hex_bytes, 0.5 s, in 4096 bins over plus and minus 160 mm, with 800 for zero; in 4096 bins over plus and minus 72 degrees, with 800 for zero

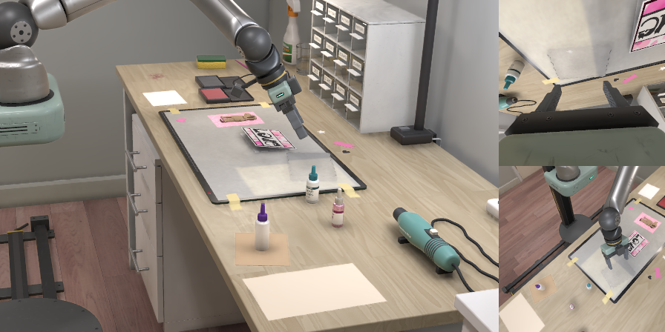R 131 636 1805, 49 87 3, -4 -1 100, 80. Camera 742, 1 38 93, 100 -2 0

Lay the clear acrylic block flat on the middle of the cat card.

6857F7ABF8007F4800454
